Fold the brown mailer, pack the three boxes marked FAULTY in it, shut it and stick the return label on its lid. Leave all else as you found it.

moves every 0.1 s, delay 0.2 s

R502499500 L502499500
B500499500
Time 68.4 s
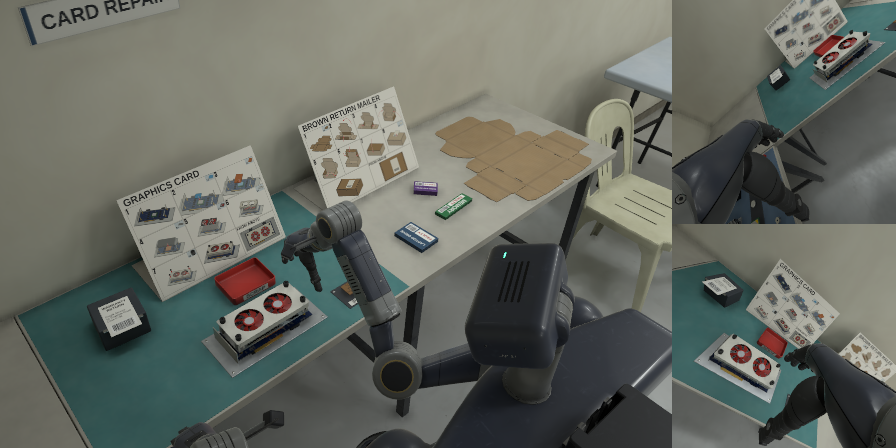C539 R482728487500600500438500578096t515488623i521606624m504606625r487607622l472604602e531730423 L448740379500600500562500422096t515512623i521394624m504394625r487393622l472396602e471750313

B500496500
B501491500
B502487500
B502483500
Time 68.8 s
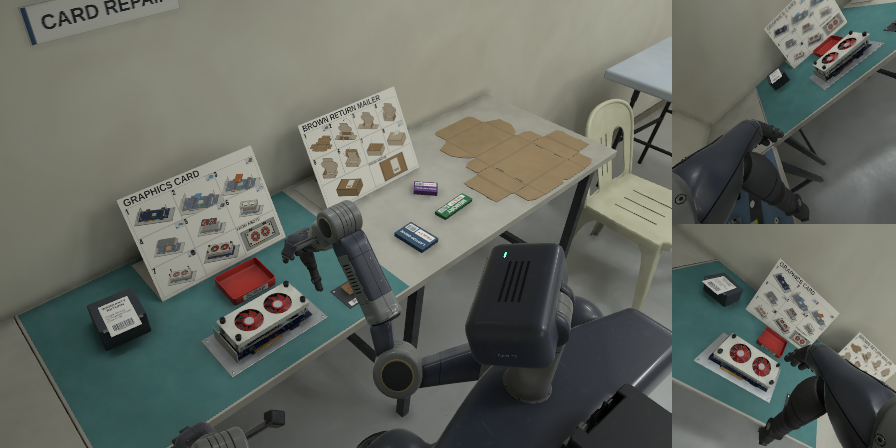C539 R483727488500600500438500578096t515488623i521606624m504606625r487607622l472604602e531730424 L449740380501600500562500422096t515512623i521394624m504394625r487393622l472396602e472750313

R502500501 B502479500
B502475501
B503471501
B504468500
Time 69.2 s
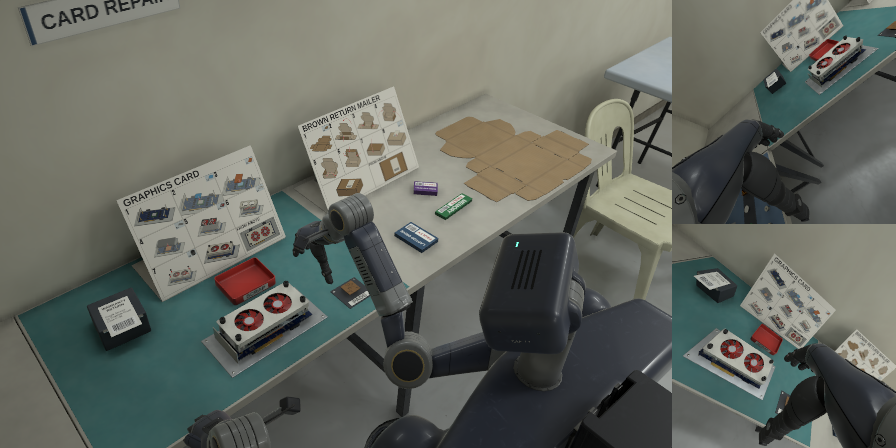C539 R489727494500600500438500578096t515488623i521606624m504606625r487607622l472604602e537730429 L455740386500600500562500422096t515512623i521394624m504394625r487393622l472396602e477749319

B504464500
B504460501
B504456501
B504453500
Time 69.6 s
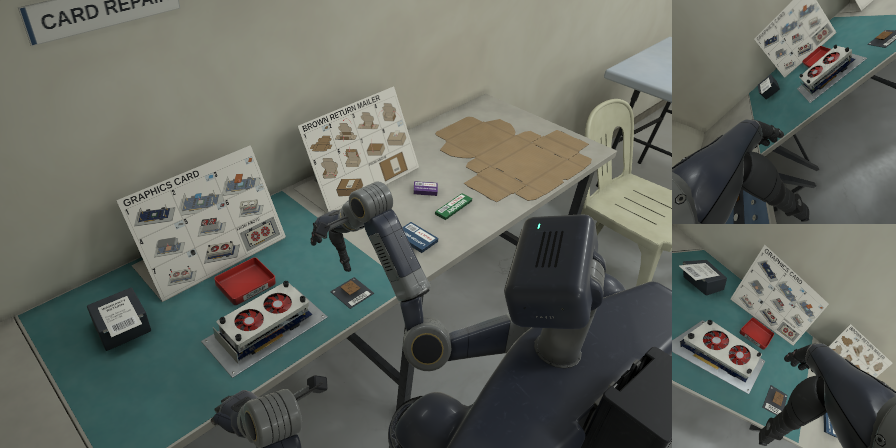C539 R499728504500600500438500578096t515488623i521606624m504606625r487607622l472604602e547730439 L466740396500600500562500422096t515512623i521394624m504394625r487393622l472396602e487749329

B505450500
B506448501
B506445501
B506442501
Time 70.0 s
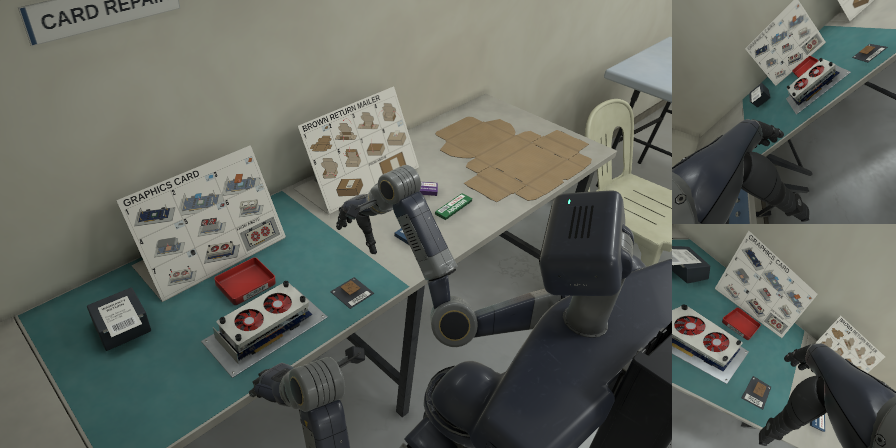C539 R517727521500600500438500578096t515488623i521606624m504606625r487607622l472604602e566730458 L484739413500600500562500422096t515512623i521394624m504394625r487393622l472396602e507750347

B506439501
B506437501
B506435501
B507433501
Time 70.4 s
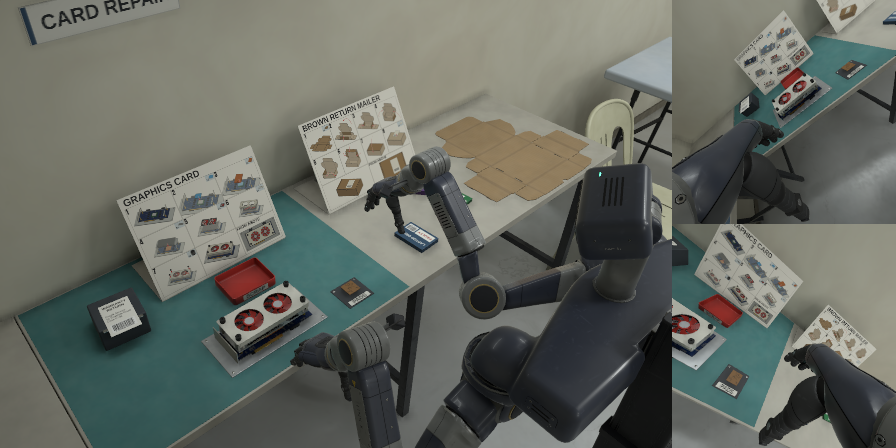C539 R534727538500600500437500578096t515488623i521606624m504606625r487607622l472604602e580730472 L500740430500600500563500422096t515512623i521394624m504394625r487393622l472396602e521750361

B507432501
B507431501
B507429501
B508428501
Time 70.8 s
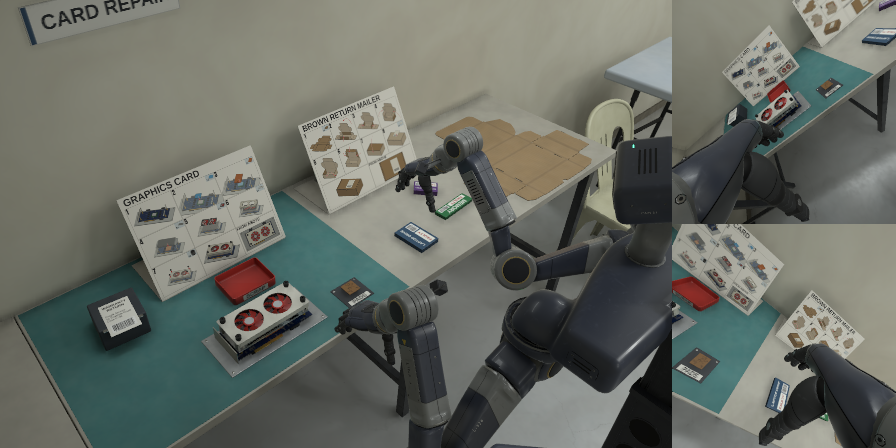C539 R555728559500600500437500578096t515488623i521606624m504606625r487607622l472604602e602730493 L522740451500600500563500422096t515512623i521394624m504394625r487393622l472396602e543750382

B508428501
B508427501
B507427501
B507427501
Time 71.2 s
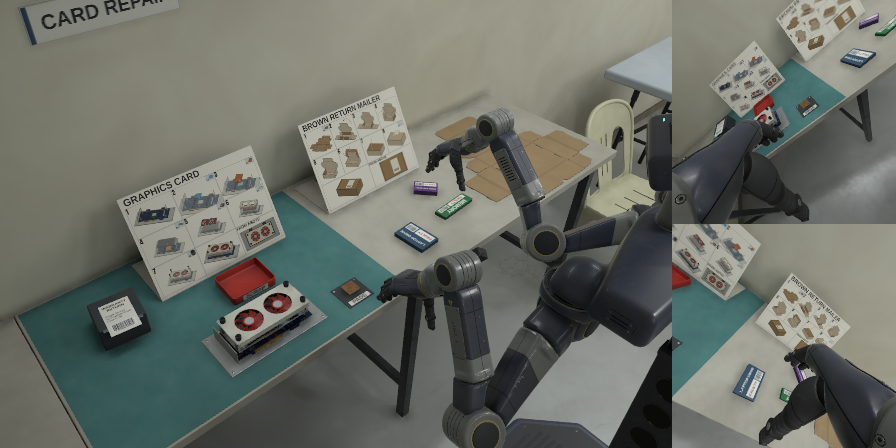C539 R580728585500600500437500578096t515488623i521606624m504606625r487607622l472604602e630730522 L548740476500600500563500423096t515512623i521394624m504394625r487393622l472396602e572750410

B507428501
B507428501
B507429501
B507430501
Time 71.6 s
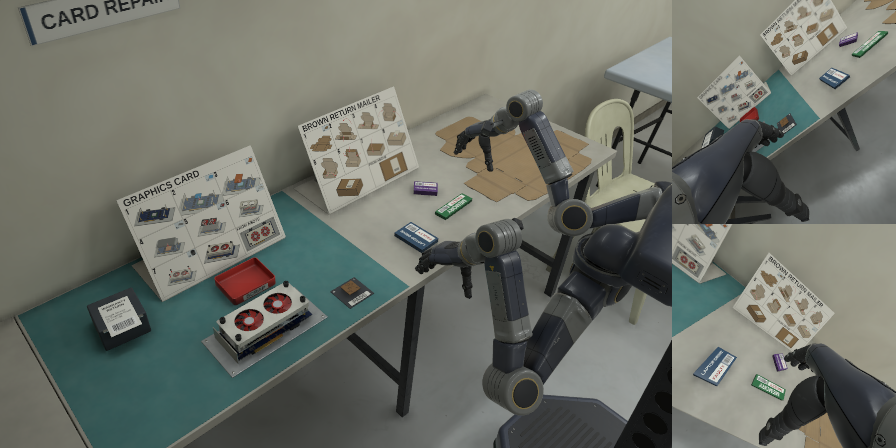C539 R603727607500600500437500577096t515488623i521606624m504606625r487607622l472604602e653730544 L571739499500600500563500423096t515512623i521394624m504394625r487393622l472396602e595750433

B507431501
B507432501
B507434501
B507437501
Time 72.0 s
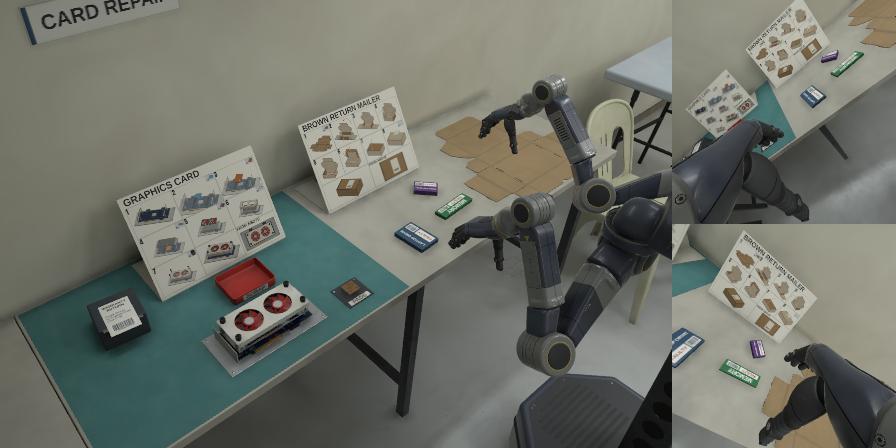C539 R623727627500600500436500577096t515488623i521606624m504606625r487607622l472604602e670730561 L591740518500600500564500423096t515512623i521394624m504394625r487393622l472396602e612750450

B507439501
B506441501
B505443500
B505446500
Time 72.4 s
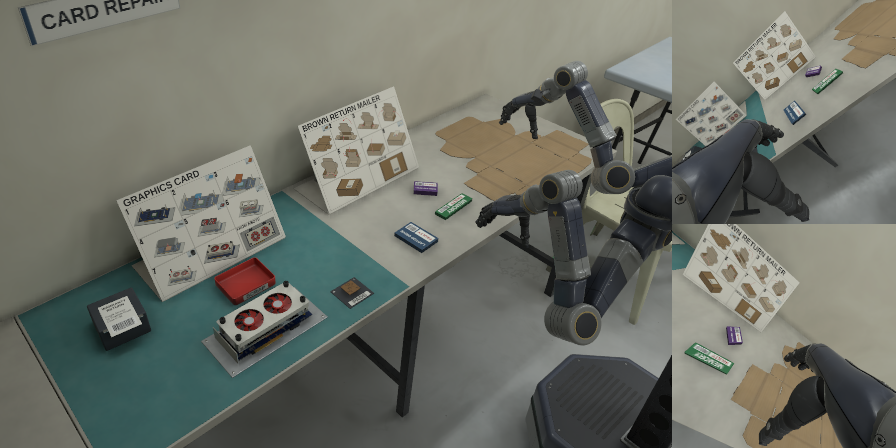C539 R642728647500600500436500577096t515488623i521606624m504606625r487607622l472604602e690730582 L610740538500600500564500423096t515512623i521394624m504394625r487393622l472396602e633750470

B505449501
B505452501
B505455501
B504459501
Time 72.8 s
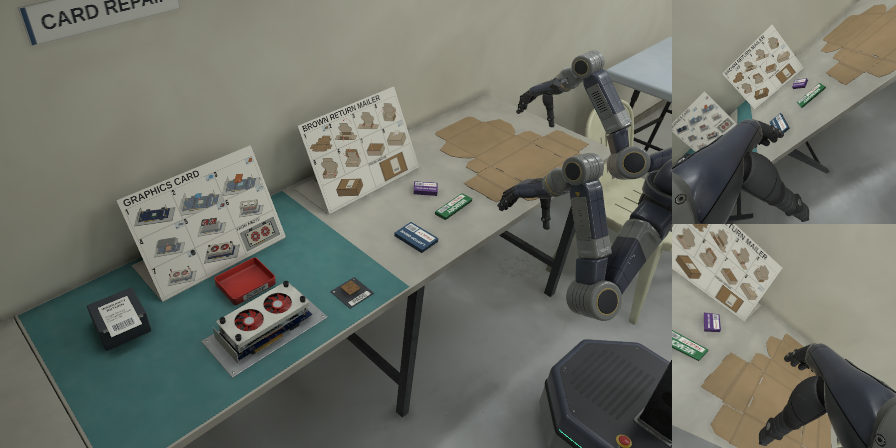C539 R659727664500600500436500577096t515488623i521606624m504606625r487607622l472604602e707730599 L627739555500600500564500423096t515512623i521394624m504394625r487393622l472396602e650750487

B504462500
B504466500
B503470501
B502473501
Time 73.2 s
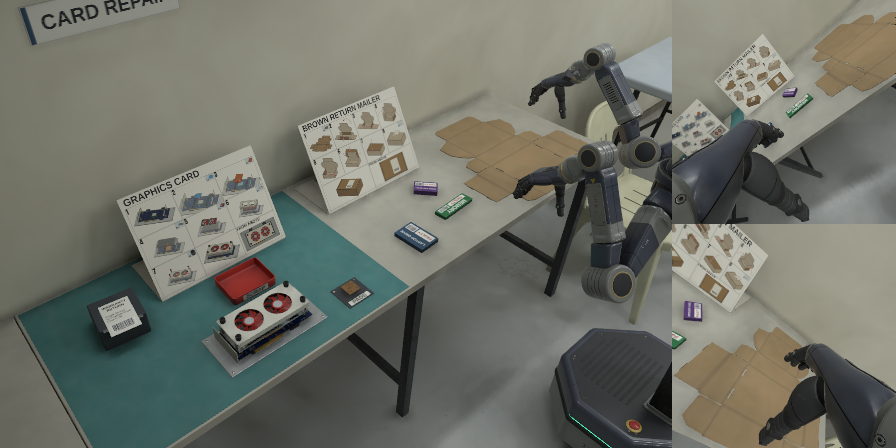C539 R673727678500600500436500577096t515488623i521606624m504606625r487607622l472604602e723730615 L641739569500600500564500423096t515512623i521394624m504394625r487393622l472396602e666750503

B502477500
B502482500
B502486500
L500500499 B501489500
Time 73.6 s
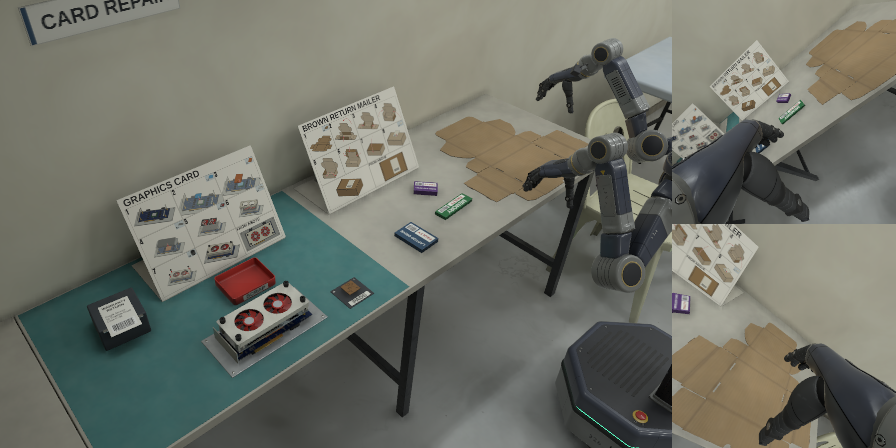C539 R679727685500600500436500577096t515488623i521606624m504606625r487607622l472604602e729730621 L648739576500600500564500423096t515512623i521394624m504394625r487393622l472396602e672750509

B501494500
hold
hold
hold
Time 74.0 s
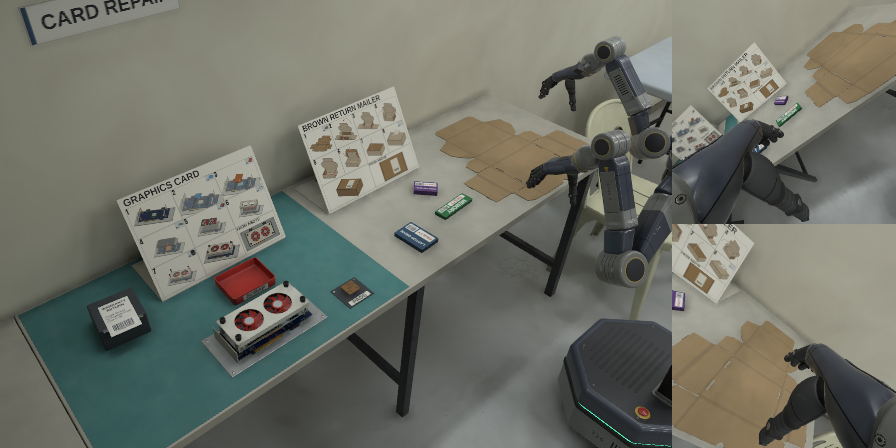C539 R682727688500600500436500577096t515488623i521606624m504606625r487607622l472604602e732730625 L651739579500600500564500423096t515512623i521394624m504394625r487393622l472396602e676750513

hold
hold
R502499500 L502498500
R501494500e500494500 L501493500e500495500
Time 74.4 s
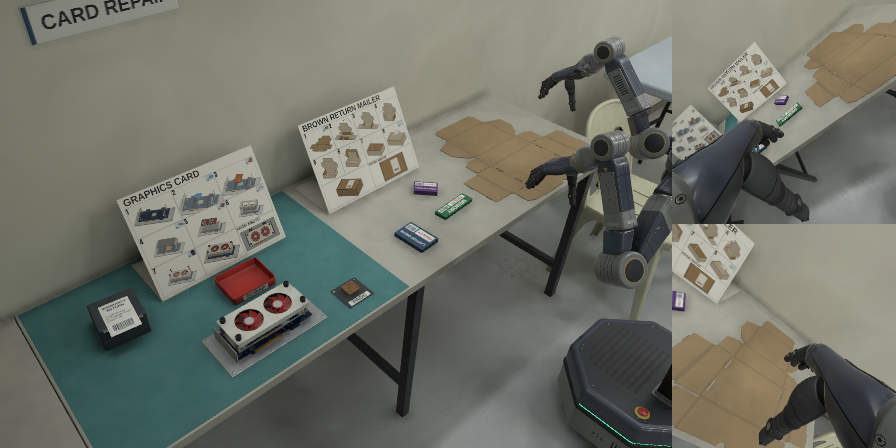C539 R681727687500600500436500577096t515488623i521606624m504606625r487607622l472604602e732730625 L650740578500600500564500423096t515512623i521394624m504394625r487393622l472396602e675750513

R501485499e500485500 L501485499e500486500
R502479499e500480501 L502480500e500481500
R502478500e500479501 L502479500e500480500
R502482501e500481500 L502481500e501483501
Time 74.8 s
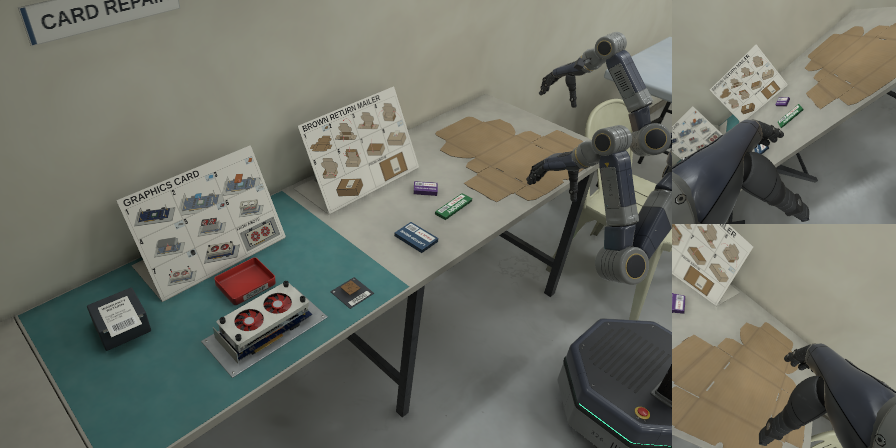C539 R681723687500600500436500577096t515488623i521606624m504606625r487607622l472604602e732727625 L650735578500600500564500423096t515512623i521394624m504394625r487393622l472396602e675746513

R502489500 L501488500e501490501
hold
hold
hold
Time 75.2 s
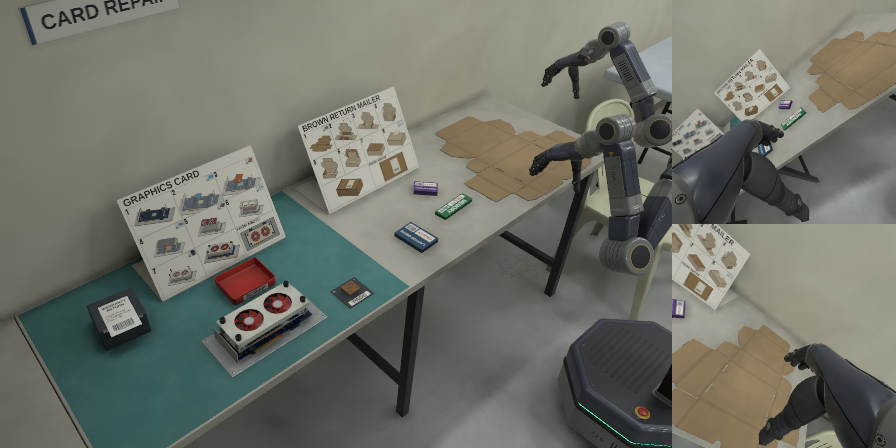C539 R682717687500600500436500577096t515488623i521606624m504606625r487607622l472604602e732719625 L650729579500600500564500423096t515512623i521394624m504394625r487393622l472396602e676739513

L502499500
R502499500
R502499501
R501499504501500501500
R501500511502500501500e501505512
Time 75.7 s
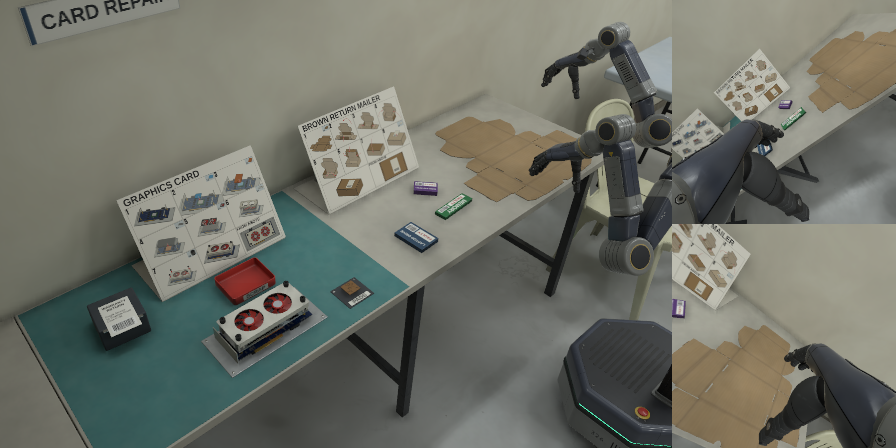C539 R682717688500600500436500577096t515488623i521606624m504606625r487607622l472604602e732719625 L650729579500600500564500423096t515512623i521394624m504394625r487393622l472396602e676739513

R501500519503500501500e503510522
R501502527504500501500e505512528
R502505532505500501500e507513532
R504508536506499501500e511516538
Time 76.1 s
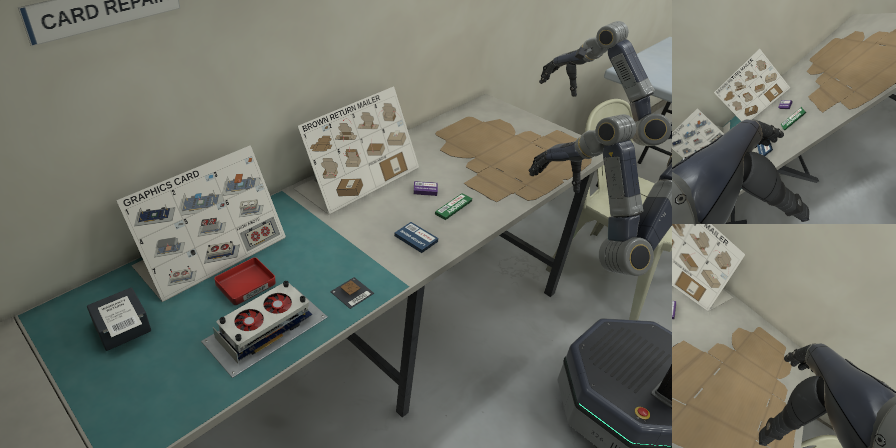C539 R681717696499600505436496577096t515488623i521606624m504606625r487607622l472604602e733723634 L650729579500600500564500423096t515512623i521394624m504394625r487393622l472396602e675739513

R507513540505499500500e516518542
R510520542504499499500e521519545
R514527543502498499500e526520545
R518534542500498498500e531521543
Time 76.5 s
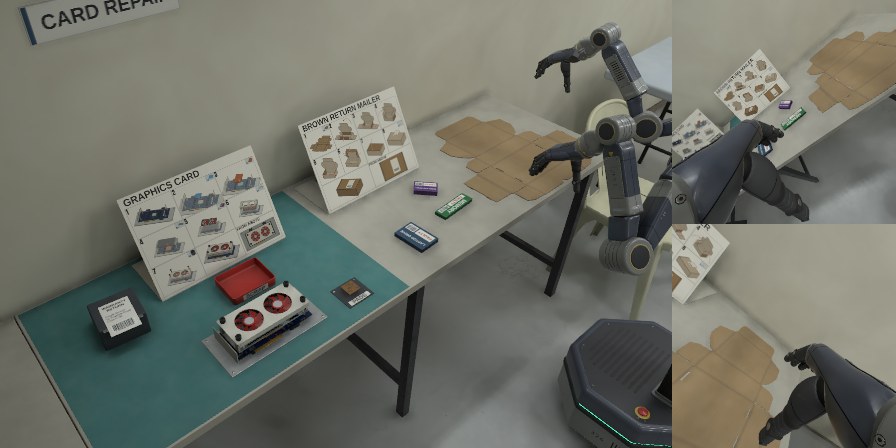C539 R683723714500599513435490575096t515488623i521606624m504606625r487607622l472604602e740730652 L650729579500600500564500423096t515512623i521394624m504394625r487393622l472396602e675739513

R523540540498499497500e535520540
R527546537496499497500e538519535
R531548532494500497500e539518530
R533549527492501497500e539516525
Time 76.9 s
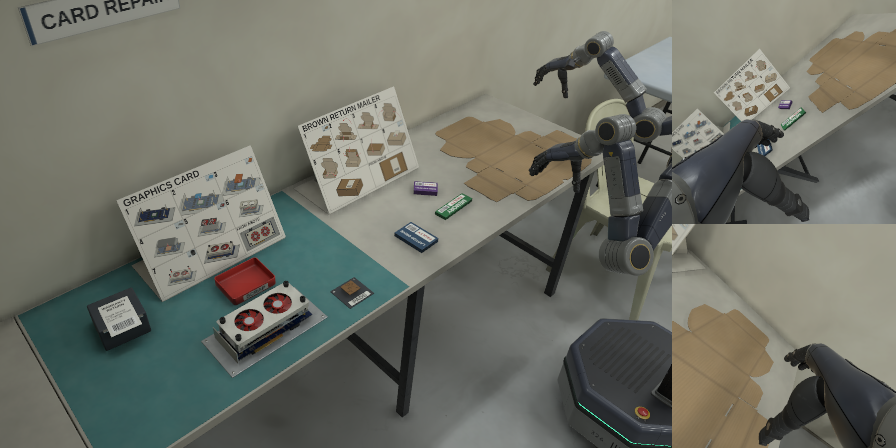C539 R691738730504599511433495574096t515488623i521606624m504606625r487607622l472604602e751737666 L650729579500600500564500423096t515512623i521394624m504394625r487393622l472396602e675739513

R533547521492501498500e537514520
R532543516492502499500e533513515
R529537511492502500500e528511510
R524529507493502500500e522507507
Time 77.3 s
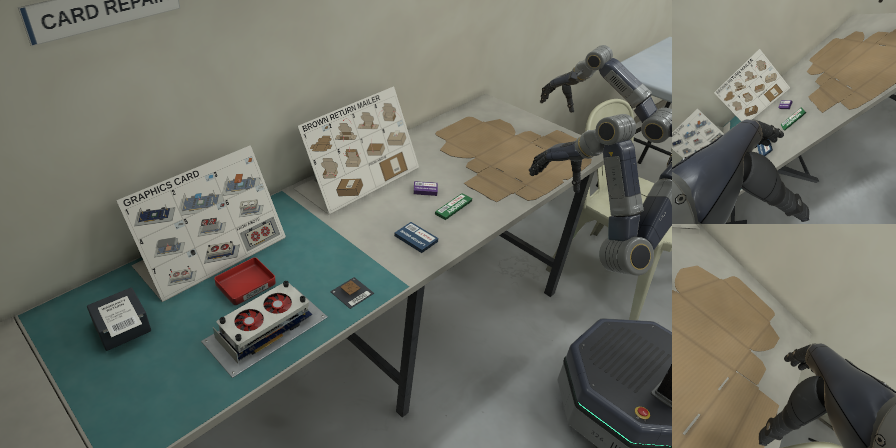C539 R707763741509600498434508575096t515488623i521606624m504606625r487607622l472604602e772746679 L650729579500600500564500423096t515512623i521394624m504394625r487393622l472396602e676739513

R517520504495501500500e516504505
R510512502497501500500e509502503
R505504501
hold
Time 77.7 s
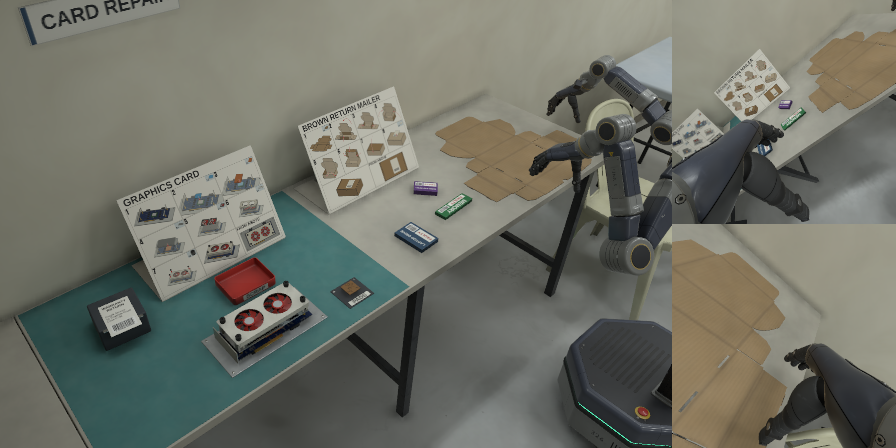C539 R714772743509599490436514575096t515488623i521606624m504606625r487607622l472604602e779749681 L650729579500600500564500423096t515512623i521394624m504394625r487393622l472396602e676739513

hold
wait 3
R502498499
hold
hold
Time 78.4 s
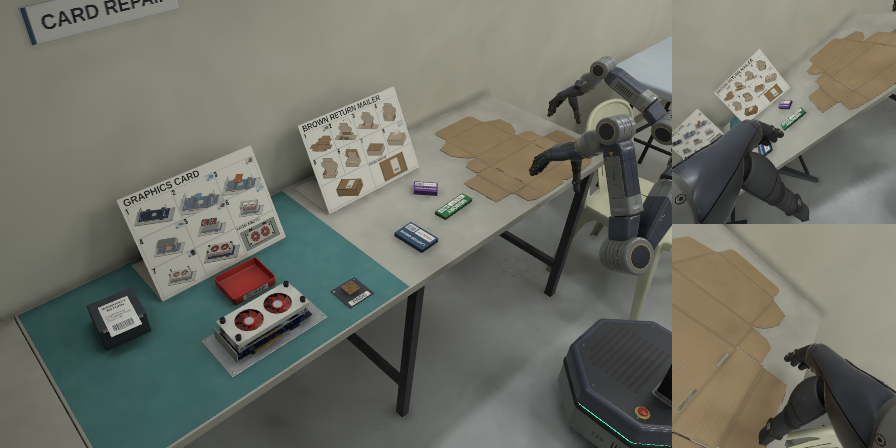C539 R715773743509599489436514576096t515488623i521606624m504606625r487607622l472604602e780749681 L650729579500600500564500423096t515512623i521394624m504394625r487393622l472396602e676739513

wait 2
L500502499500499500500
L499508499500498500500e506503496
L498514498499497501500e511505492
L497520498499496502500e516508491
